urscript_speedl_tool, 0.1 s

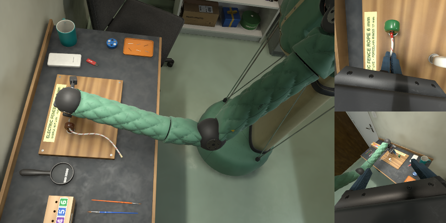R 162 536 910, -60 51 -62, -72 0 70, 110. L -227 1052 558, -13 92 36, 96 21 -18, 4. Camera 1108, 12 87 47, 99 -14 0

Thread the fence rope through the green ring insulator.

speedl(in_tool([0.000, 0.000, 0.000, 0.00, 0.00, 0.00]), a=5) # right
rq_move(0) # right
speedl(in_tool([0.035, -0.005, 0.016, 0.00, 0.00, 0.00]), a=5) # left
rq_move(255) # left
